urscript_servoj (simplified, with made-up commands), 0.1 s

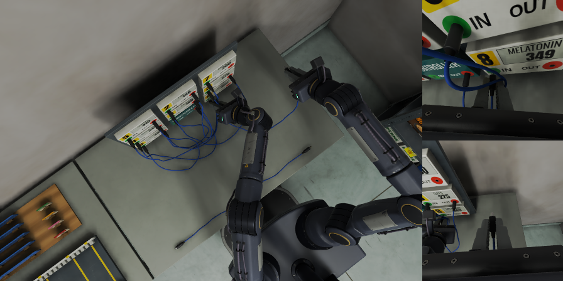R joints -17 6 -19 86 -17 43 -2, 565 -320 287, 71 0 -70, -1 -100 0, 11. L joints -39 70 2 52 -71 63 59, 666 -103 75, 71 29 -64, 0 -91 -41, 11. Torso joints 444. Base. Camera 435 59 1260, 11 -6 -99, -60 -80 -2
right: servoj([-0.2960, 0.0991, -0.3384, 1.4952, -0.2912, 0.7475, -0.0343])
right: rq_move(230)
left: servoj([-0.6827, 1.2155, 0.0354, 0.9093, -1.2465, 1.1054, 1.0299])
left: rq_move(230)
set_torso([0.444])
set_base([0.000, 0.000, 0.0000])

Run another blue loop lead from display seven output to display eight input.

right: servoj([-0.2954, 0.1008, -0.3382, 1.4917, -0.2895, 0.7498, -0.0361])
right: rq_move(255)
left: servoj([-0.6705, 1.2436, 0.0381, 0.8504, -1.2391, 1.1065, 0.9929])
left: rq_move(255)
set_base([0.000, 0.000, -0.0001])
